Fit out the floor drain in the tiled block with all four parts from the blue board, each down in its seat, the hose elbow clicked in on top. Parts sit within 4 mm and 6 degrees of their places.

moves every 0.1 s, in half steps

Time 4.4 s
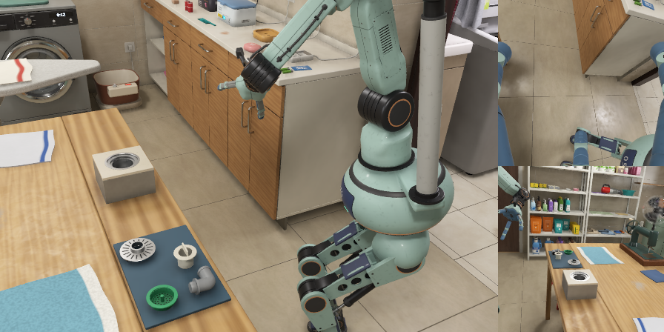C531 R505634579490552585599511505142t500418647i571541647m429541647e573551560

hold
B505502500
B516506500
B531511500
B543516500
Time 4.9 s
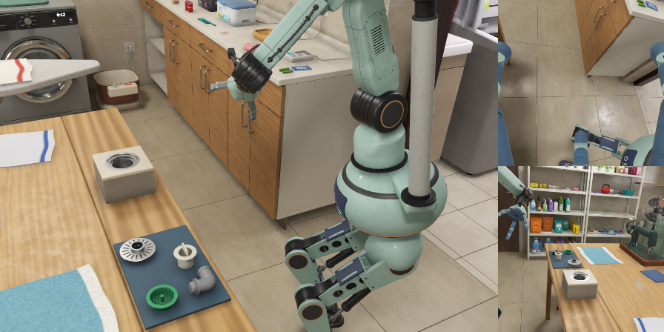C531 R496634575490552585599511505142t500418647i571541647m429541647e566551557

B548518500
B545517501
B537513501
B524509500
hold
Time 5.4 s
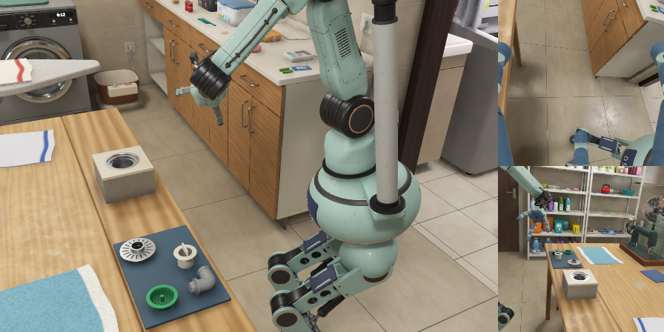C531 R476634567490552585599510505142t500418647i571541647m429541647e544551548

hold
hold
hold
hold
hold
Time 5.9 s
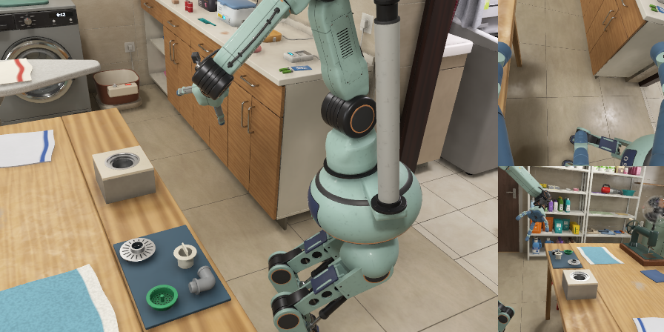C531 R477634567490552585599511505142t500418647i571541647m429541647e545551548

hold
R499502492498506502500t500507500i494497500m506497500
R497504482497512505500t500512500i490494500m510494500
R498504470493518509500t500511500i490494500m510494500
R497506462492526513500t500509499i491495499m509495499
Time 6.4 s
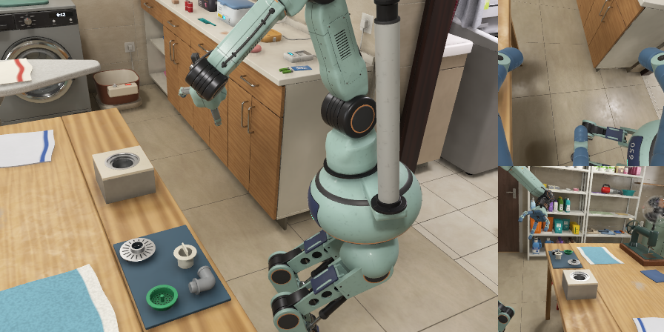C531 R477635562496555584598516494124t500430647i560535647m440535647e542553547

R496508458490530514500t500506500i491495500m509495500
R495508454490532514500t500505500i490495500m510495500
R497508454490532516500t500505500i490494500m510494500
R497508454490532516500t500507500i490494500m510494500
R495508454488532514500t500508500i490494500m510494500
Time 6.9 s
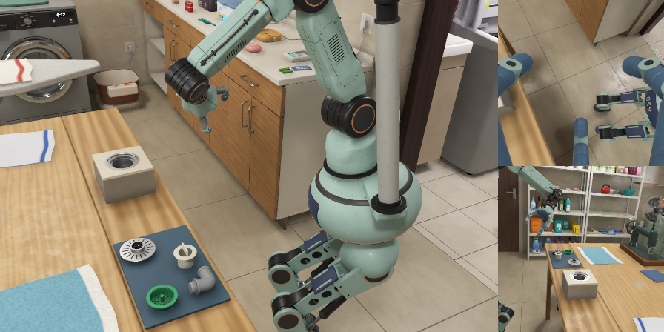C531 R476637549512563576589527463095t500440647i546527647m454527647e534557541

R495508454488532514500t500508500i490494500m510494500
R496508456490532516500t500508500i490494500m510494500
R498508456490532516500t500508500i490494500m510494500
R497508454488532514500t500509500i489494500m511494500
R497508454488532514500t500511500i489494500m511494500
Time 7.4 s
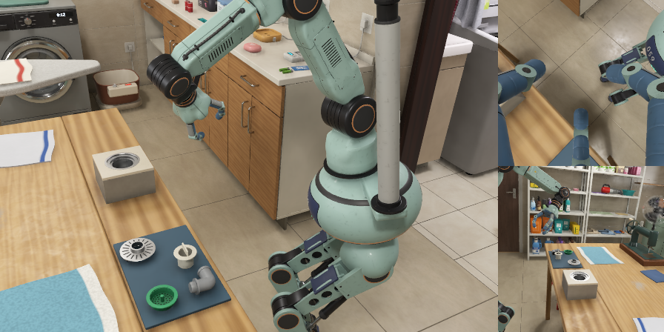C531 R475640536524573564569533435063t500453647i531518647m469518647e529560538

R498508456490532514500t500512500i489494500m511494500
R498508456490532516500t500512500i489494500m511494500
R498510456488532516500t500512500i495497500m505497500
R498510458488532514500t500513500i495497500m505497500
R498512460488532514500t500513500i496498500m504498500
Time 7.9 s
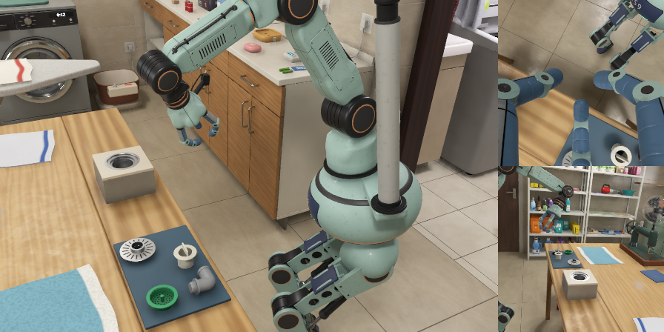C531 R475643524530583547541534415033t500472647i520512647m480512647e526562536

R498514458488532516500t500503499i494496498m506496498
R498514460488530516500t500512494i481489490m519489490
R498516460488530514500t500505499i495497498m505497498
R499518462488532514500t500512496i489494494m511494494
R499520462490532516500t500497503i510506505m490506505
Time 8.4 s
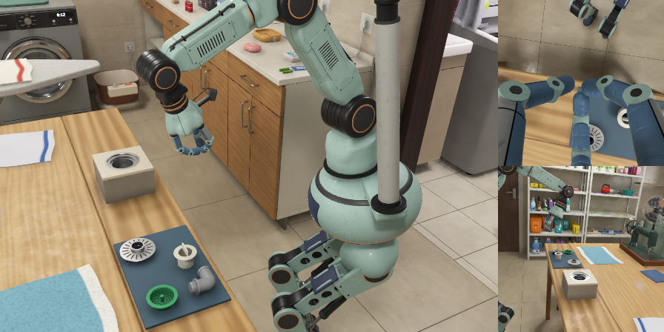C531 R474647513529591531512528405008t500484644i508505642m492505642e526562536

R499520464490532516500i509505504m491505504
R499520464488532514500
R499522464488532516500t500498501
R499524464488532516500
R501524465488532516500
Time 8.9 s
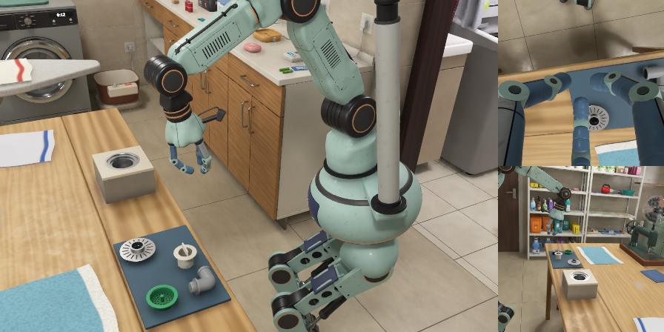C531 R473654501521597512476517405023t500480646i517510646m483510646e528561536

R501526467488532516500
R501528467488532516500
R499530468488532514500
R499530468488532516500
R502532469488532516500
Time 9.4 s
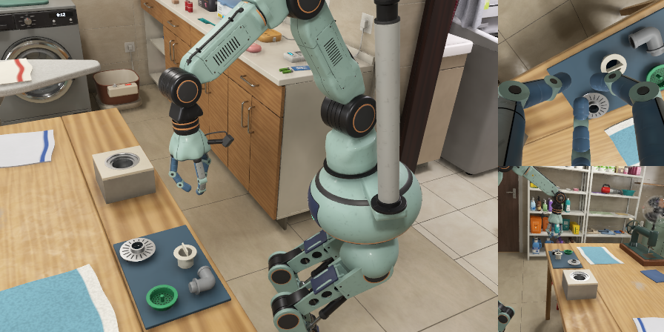C531 R473662492508600497446502416024t500480646i517510646m483510646e531559537

R502532469488532516500
R500534472488532516500
R502536471488530516500
R502536471488530516500
R502536471490532516500
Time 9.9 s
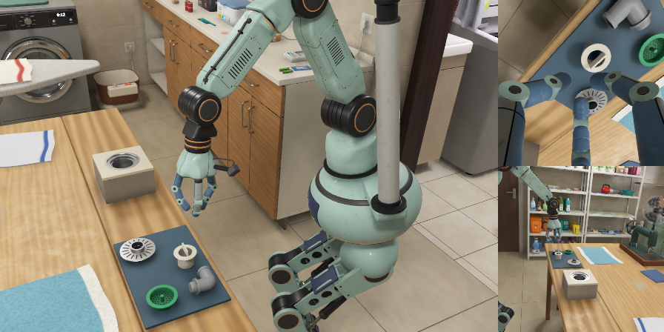C531 R473672483491599486425484436024t500480646i517510646m483510646e532559536

R502538473490532514500
R500538474490530514500
R501534476490528514500
R501524482492522511500
R502516488495514509500
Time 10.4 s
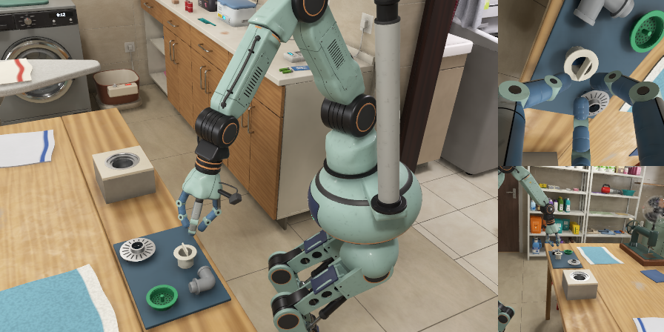C531 R472680477476596482414471458024t500480646i517510646m483510646e531560532

R501508494497506505500
hold
hold
hold
R494504499505500495500
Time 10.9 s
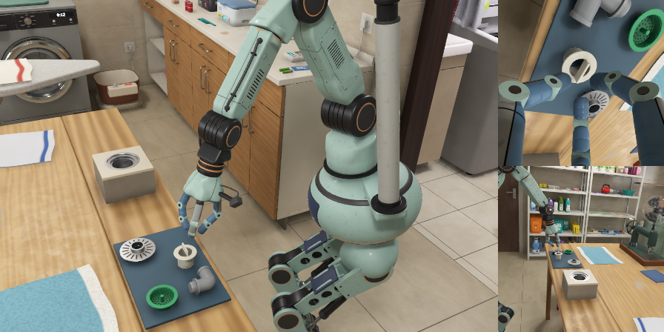C531 R472681476475595482414469460024t500480646i517510646m483510646e531560531

R489510495508500489500
R483518492514500482500
R479524493519498477500
R478526491517498479500
R483524492514498482500
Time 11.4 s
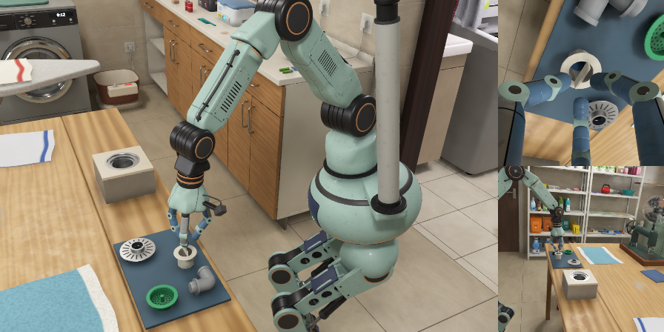C531 R468687475492600496410491456024t500480646i517510646m483510646e523569524

R489524495510500486500
R492526499507500493500
R496524501
R498520500
R500512500
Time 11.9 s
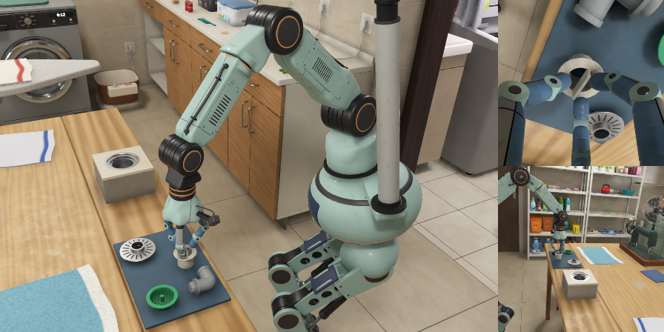C531 R466693475498600500410498456024t500480646i517510646m483510646e517575520

hold
hold
hold
Rt500505500i496498500m504498500
hold
Rt500505500i496498500m504498500
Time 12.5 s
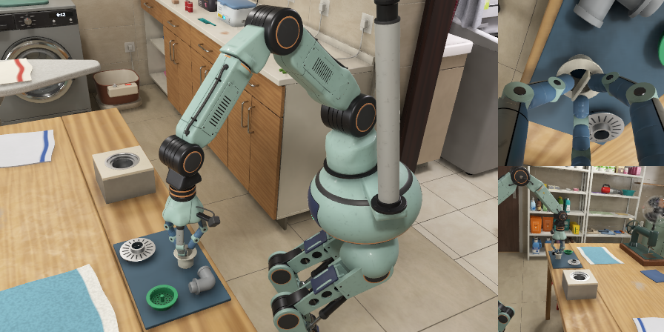C531 R466693475497600500410498456017t500484647i514508646m486508646e517575520

Rt500505500i496498500m504498500
Rt500505500i496498500m504498500
Rt500505500i496497500m504497500
Rt500505500i496497500m504497500
Rt500500499i500499500m504497500
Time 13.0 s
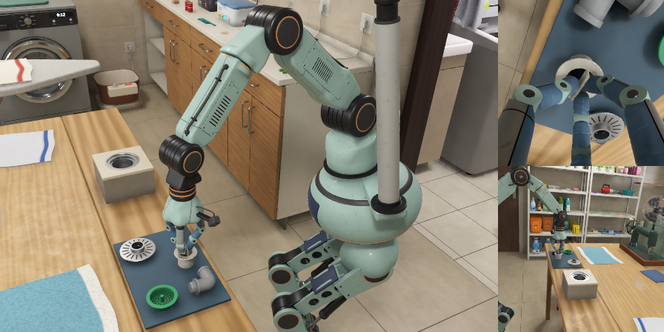C531 R466693475497600500410497456007t500489647i510506647m490506647e517575520

Rt500499499m505497499
Rm504497499
Rt500508497i492495496m505496496
Rt500514494i486492492m510493493
Rt500516493i483490490m514491490
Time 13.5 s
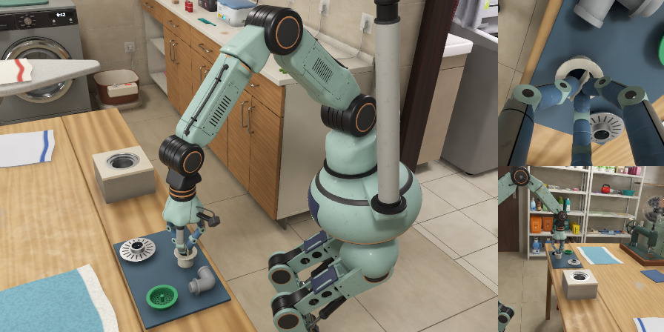C531 R466693475497600500410498456002t500490646i507505646m494505646e517575520

Ri487490491m513490490
hold
hold
R498494498m512489491
R495480497
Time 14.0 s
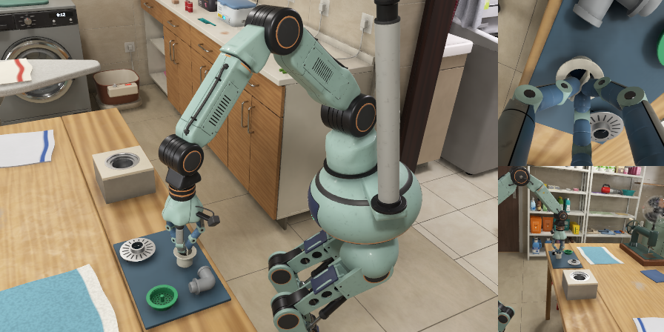C531 R466692474497600500410498456001t500490647i506505645m494505646e517575520

R492460497i489489492
R486440498
R473430512
R458434532
R447446552i489488491m511489491
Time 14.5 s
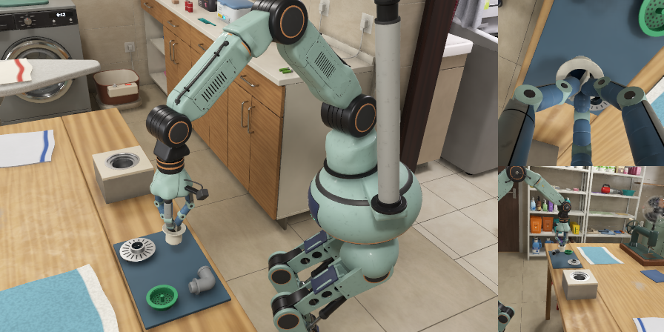C531 R459676479497600500410497456001t500490647i506505646m494505646e520571525

R441466567500500498500
R438478576
R438484578
R441484579
R440484577
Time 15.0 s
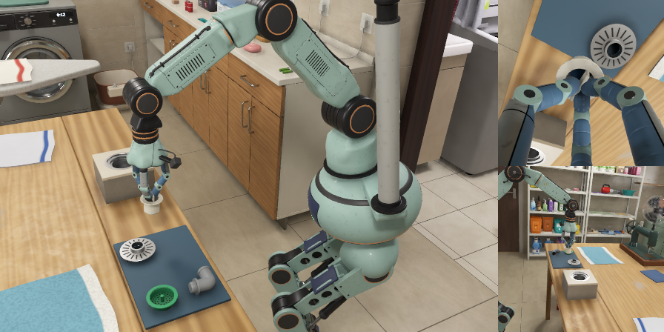C531 R444670498498600499410498456001t500490647i506505646m494505646e515571534

R438484578t500514492i490488491m510488491
R438484578
R441484579500500498500
R441484579
R443488581i491488492m510489492
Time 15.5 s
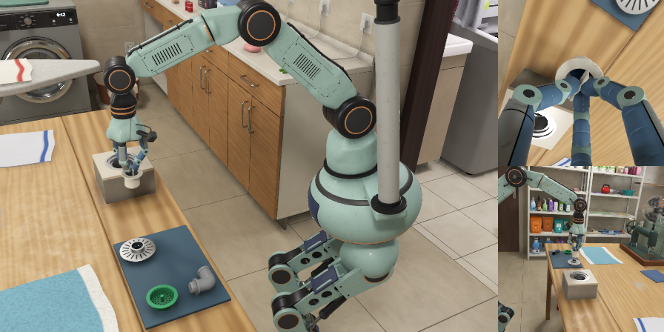C531 R426665522499600499410499456001t500490647i506504645m494504646e508576541

R445490583
R452492586
R459496591
R463500594502500500500
R467502596t500515492m509488493
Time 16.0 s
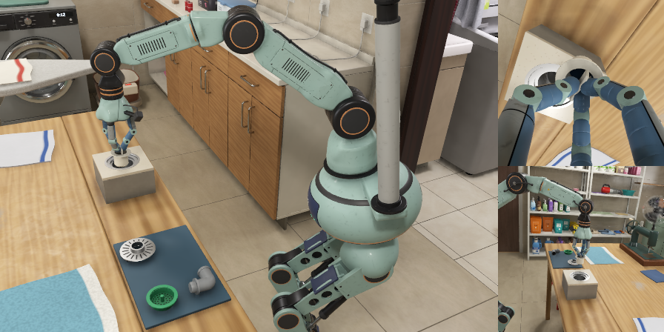C531 R414664547500600499410500456001t500490647i506504645m494504646e500584551

R472504589
R477508580i492487493
R485512561
R491518536500500500500
R496518515t500514492i486492490m514491489
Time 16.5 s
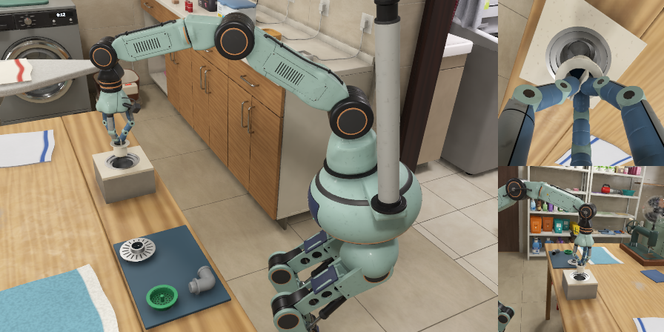C531 R410667564500600499410500456001t500489647i507504646m494504646e495590559

R499508504
hold
hold
hold
R500514500499500496500
R498530502497500492500
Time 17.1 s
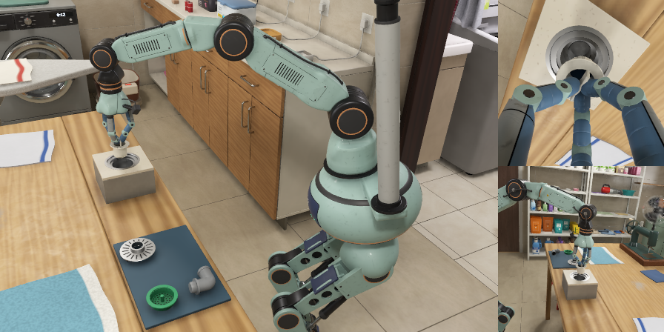C531 R410668564501600499410501456001t500490646i506505645m494505646e494592559

R498544502497502492500
R500552500
R500550500500500498500
R500544500
R500536500t500513493i487490491m514490490
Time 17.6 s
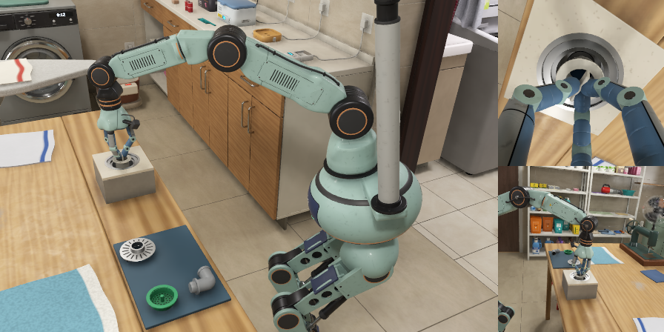C531 R410681564505600498410504456001t500490646i506505645m494505646e490599560

R502532500
R500528500
R500524500
hold
R499516494i487491491
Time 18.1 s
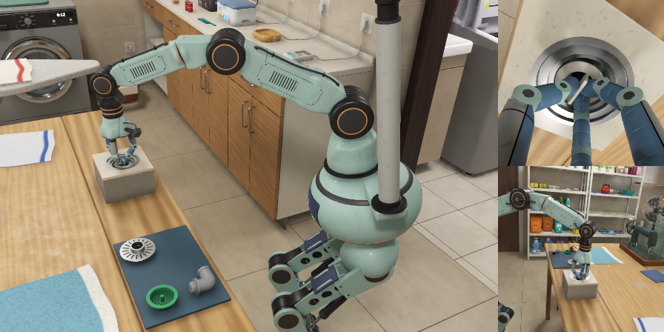C531 R410687565505600498410504456000t500489647i505504645m494504645e490601560

hold
R500506498
hold
R499502496502500500500
R499500494506500499500
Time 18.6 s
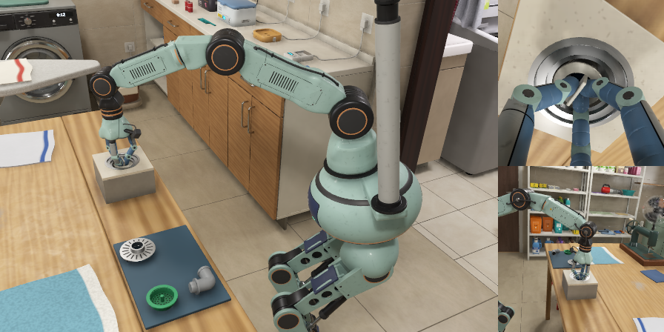C531 R410687565505600499410504456000t500489647i505504645m494503645e490601560

R499500494508500497500
R497498494508500497500
R497498494508500497500
R499498496508500497500
R500498498
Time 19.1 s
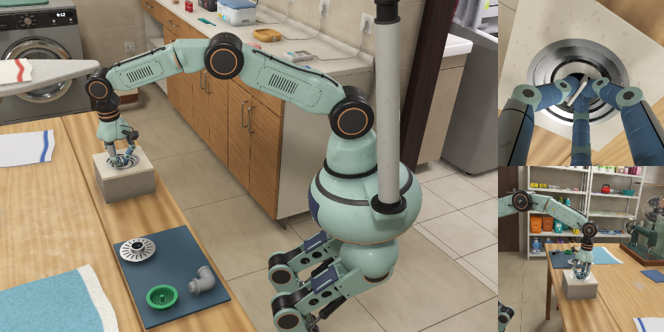C531 R410687564508600506410510457000t500489647i505504645m494504645e489603557

hold
hold
R500500500
R500502502
R502504502
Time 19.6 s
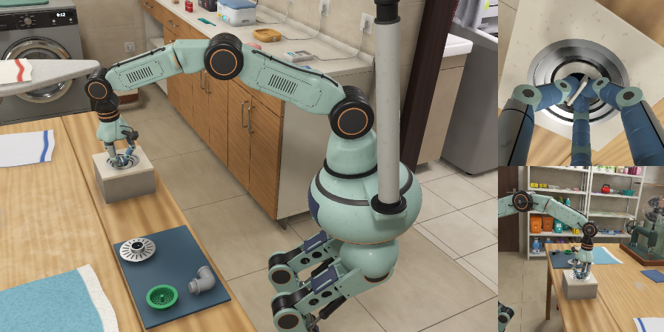C531 R410687564508599506410510457000t500489647i505504645m494504645e488603557

R502506502
R500506500t500507497i494496496m507496496
Rt500501500i500500501m501500500
R500500500t500498500i502501500m498501500
Rt500496499i504503500m497502500
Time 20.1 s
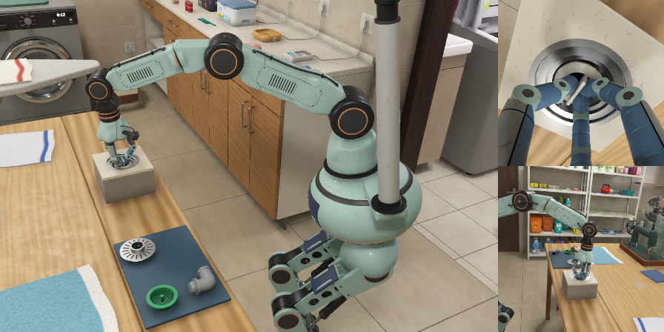C531 R410687564508599506410510457002t500487648i505504645m493504646e489603557

Rm497502500
hold
Rt500499500i503502501m496502501
Ri504502502
Ri505503502m494503502
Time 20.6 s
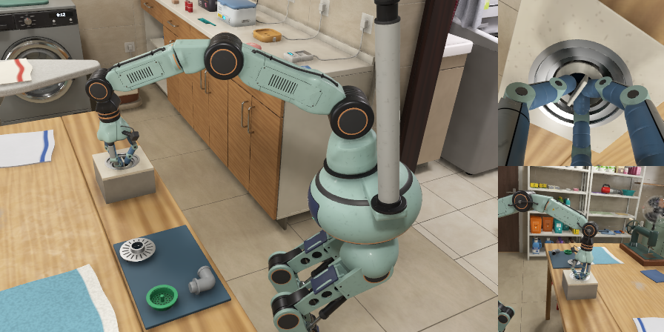C531 R410687564508599506410510457005t500485646i506505644m493505644e489603557

Rt500495501i511505503m489506502
Rt500494501i513506504m487507503
R500498500i515507505m485507504
Rt500492502i516508505m484508505
Rt500492503i518508506m482508506
Rt500491503i520509506m481509506
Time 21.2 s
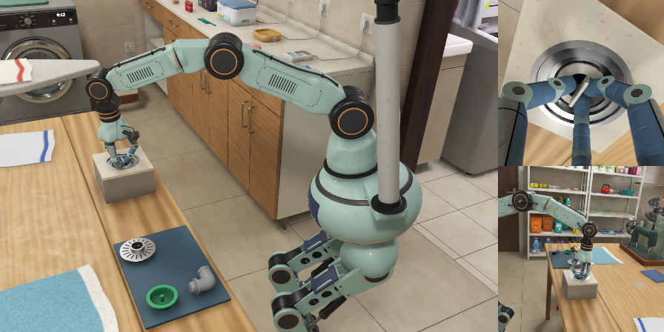C531 R410687564508599506410510457008t500485644i508506643m491506643e489603557

Rt500490504i521509507m479510507
Ri523510507m478510507
R498500498t500487504i525511507m475512507
Rt500482504i531515506m469515507
Rt500480504i533516506m467516506
R498498498t500479505i535517506m465518506
Rt500498501i519511503m481510503
